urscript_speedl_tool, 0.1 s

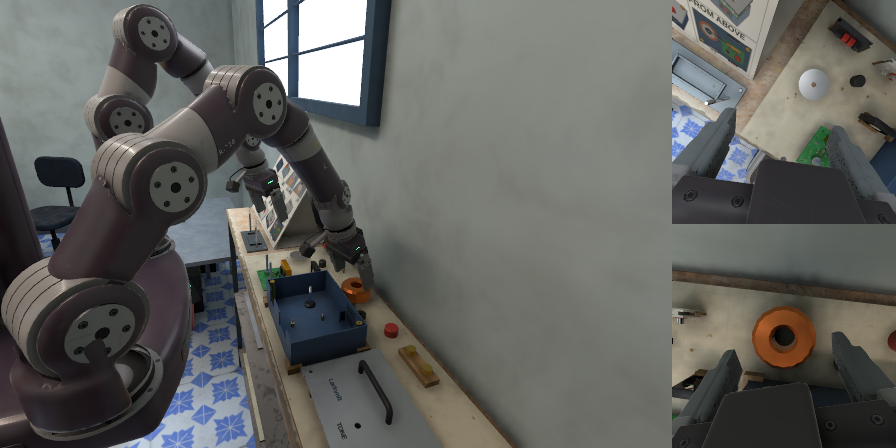R 61 410 695, 27 94 21, 63 -1 -78, 94. L -167 329 881, 23 95 22, 72 -1 -69, 94. Base. Camera 1336, 2 38 93, 100 -5 0

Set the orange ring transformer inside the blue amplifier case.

speedl(in_tool([-0.002, 0.002, 0.012, 0.00, 0.00, 0.00]), a=5) # right
rq_move(0) # right
speedl(in_tool([0.000, 0.000, 0.000, 0.00, 0.00, 0.00]), a=5) # left
rq_move(0) # left
set_base([0.000, 0.000, 0.00])
